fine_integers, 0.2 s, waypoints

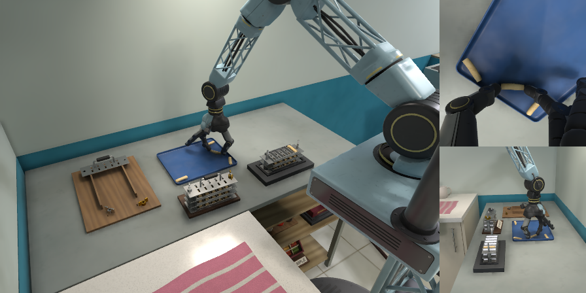R 731 123 849, -1 -1 -100, 86 51 -1, 47, tips 0 -37 176, 30 123 158, 0 34 178, -30 123 158. Base. Camera -162 745 1590, 67 -49 -56, -58 -82 1
73119,12311,84876,-15572,-27229,139,4691,0,-3664,17584,3034,12285,15847,0,3356,17787,-3034,12327,15836,0,0,0

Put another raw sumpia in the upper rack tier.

73073,12241,85657,-15573,-27231,141,4219,0,-3437,17584,3034,11932,16116,0,3106,17827,-3034,12147,16016,1,0,3
